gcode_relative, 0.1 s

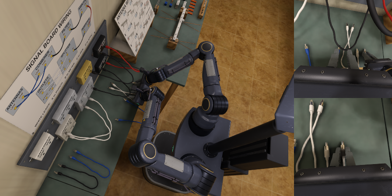R 526 -290 816, 57 3 -82, 6 -100 0, 12. L 516 -138 946, 56 -18 -81, -8 -98 17, 21. Base. Camera 430 337 1985, 0 -43 -91, -94 -31 15

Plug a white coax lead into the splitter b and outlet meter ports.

T1 G91 G1 X-4.2 Y-1.4 Z6.0 A0.0 B0.0 C0.0 S0.0
T2 G91 G1 X-1.5 Y-4.4 Z-3.1 A0.4 B-0.4 C0.5 S21.3
